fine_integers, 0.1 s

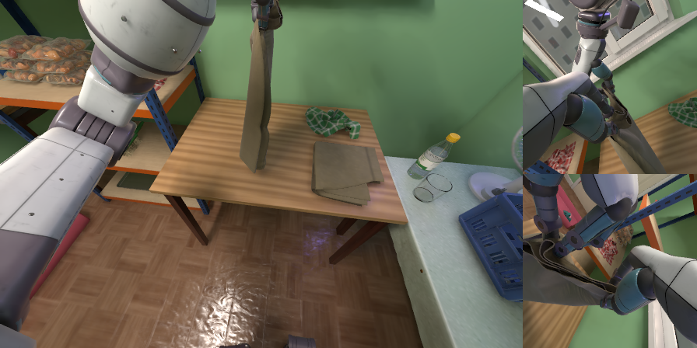R 873 -14 1289, 46 -4 -88, 9 100 0, 0, tips 25 44 155, 30 65 155, 11 61 155. L 739 0 1282, 37 -3 -93, -92 8 -38, 0, tips 22 -44 154, 31 -64 155, 5 -59 153. Base. Head 0 52. Camera 211 5 1385, 62 0 -78, 0 -100 0
87338,-1390,128902,1138,26548,-299,0,2539,4396,15471,2972,6486,15538,1068,6144,15512,73923,23,128191,-19313,21022,-4125,0,2153,-4367,15354,3091,-6413,15542,498,-5927,15350,0,0,0,6,9015

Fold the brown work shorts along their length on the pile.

87405,-1894,128900,1141,26541,-236,0,2582,8485,13653,2854,3858,14342,698,4882,14813,73909,-468,128217,-19275,21032,-4061,21,2575,-8130,13645,2771,-3673,14213,669,-4958,14759,441,-1966,-333,-3,9014
